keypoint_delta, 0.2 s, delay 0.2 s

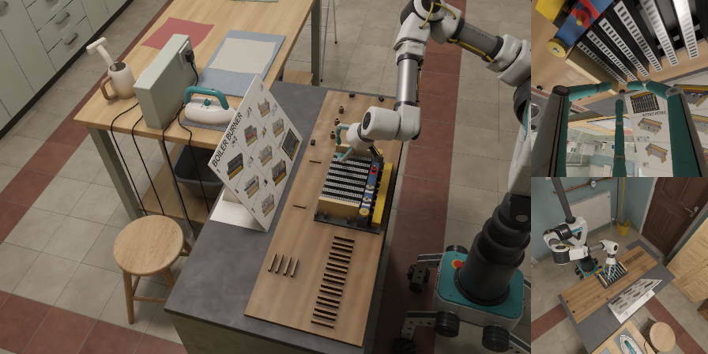R 165 1080 1075, -22 82 53, -97 -18 -13, 30, tips 0 -21 200, 19 11 200, -19 11 199. Base. Camera 1202, -6 74 67, 100 7 0

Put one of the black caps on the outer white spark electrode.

R446499550535469538542519500t500500500i500500500m500500500 B500500500
